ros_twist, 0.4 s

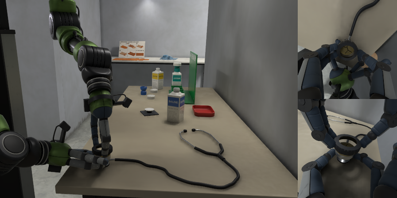R 420 -43 20, 77 59 -25, 64 -71 29, 80, tips 0 -37 145, 12 103 128, -12 17 140. L 417 -40 57, 0 0 -100, 70 -71 0, 46, tips 0 32 145, 12 -31 146, -12 -31 146. Base. Camera 764 -541 344, -38 89 -25, 92 39 1

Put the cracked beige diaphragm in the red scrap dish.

right_twist: {linear: {x: 0.000, y: 0.000, z: 0.000}, angular: {x: 0.00, y: 0.00, z: 0.00}}
right_gripper: {position: 0.088}
right_thumb: {thumb_x: 0.000, thumb_y: 0.019, thumb_z: 0.007}
right_index: {index_x: 0.000, index_y: 0.000, index_z: 0.000}
right_middle: {middle_x: 0.000, middle_y: 0.016, middle_z: 0.008}
left_twist: {linear: {x: 0.000, y: 0.000, z: 0.001}, angular: {x: 0.00, y: 0.00, z: 0.00}}
left_gripper: {position: 0.031}
left_thumb: {thumb_x: 0.000, thumb_y: 0.000, thumb_z: 0.000}
left_index: {index_x: 0.000, index_y: 0.000, index_z: 0.000}
left_middle: {middle_x: 0.000, middle_y: 0.000, middle_z: 0.000}
cmd_vel: {linear: {x: 0.000, y: 0.000}, angular: {z: 0.000}}
